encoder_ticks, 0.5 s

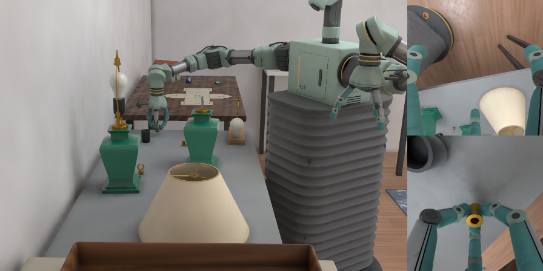R joints 75 70 -88 67 -117 91 -89, 459 -595 761, 0 -1 -100, -51 -86 1, 16, tips 0 -16 146, 13 8 146, -14 8 146. L joints 122 85 -87 122 -140 162 47, 289 436 1037, 0 0 -100, 22 97 0, 142, tips 0 82 147, 71 -41 147, -71 -41 147. Torso joints 277. Base. Camera 1379 1426 1421, -47 -83 -30, -87 50 1
2899,2847,1047,2815,711,3087,1033,16,0,-16,146,13,8,146,-14,8,146,3439,3020,1059,3438,454,3894,2579,142,0,82,147,71,-41,147,-71,-41,147,277,0,0,2048

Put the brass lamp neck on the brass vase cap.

3007,2855,1054,3083,618,3252,1219,1,0,-2,139,-5,-3,135,5,-2,135,3439,3020,1059,3438,454,3894,2580,142,0,82,147,71,-41,147,-71,-41,147,277,0,0,2048
